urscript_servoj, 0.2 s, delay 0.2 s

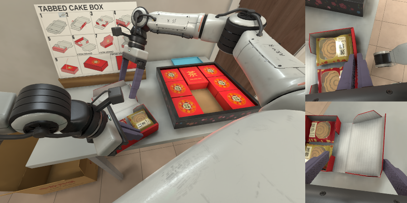R joints 99 38 -98 74 -52 83 -54, 510 -138 79, -20 48 -85, 98 1 -22, 128. L joints 111 19 -107 122 -84 42 12, 311 -89 46, 0 -50 -86, -100 -1 1, 6. Torso joints 238. Base. Head -32 48. Camera 137 -41 405, 57 -35 -74, -53 -85 0
servoj([1.7261, 0.6651, -1.7104, 1.2828, -0.9059, 1.4537, -0.9487]) # right
rq_move(0) # right
servoj([1.9299, 0.3389, -1.8753, 2.1322, -1.4666, 0.7257, 0.2084]) # left
rq_move(242) # left
set_torso([0.238])
set_base([0.000, 0.000, 0.0000])
set_head([-0.5530, 0.8388])

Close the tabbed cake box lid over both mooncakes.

servoj([1.7270, 0.5452, -1.6905, 1.0461, -0.8253, 1.6518, -0.9637]) # right
servoj([1.9341, 0.3367, -1.8784, 2.1271, -1.4776, 0.7275, 0.2174]) # left
rq_move(254) # left
set_base([0.000, 0.000, -0.0003])
set_head([-0.5511, 0.8385])
